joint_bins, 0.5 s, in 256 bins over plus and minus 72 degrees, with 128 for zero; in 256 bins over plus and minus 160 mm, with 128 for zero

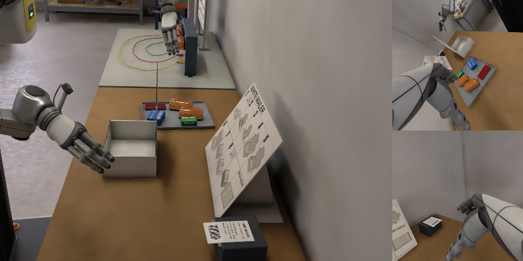R joints -45 49 -9 128 -45 -62 149, 338 -529 228, 73 -12 -67, 12 -95 30, 104, tips 9 -10 133, 25 112 135, 7 113 135, -11 113 131. L joints 39 60 -32 88 104 -75 -89, 651 358 231, 29 -9 -95, 25 97 -1, 104, tips 9 10 133, 25 -112 135, 6 -113 135, -11 -113 131. Torso joints 887. Base. Camera 343 -1470 779, 21 87 -46, 98 -21 5

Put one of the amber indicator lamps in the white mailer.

131 128 125 130 129 124 124 255 128 128 128 128 128 128 128 128 128 128 128 128 129 126 128 121 129 126 124 255 128 128 128 128 128 128 128 128 128 128 128 128 128 84 89 115
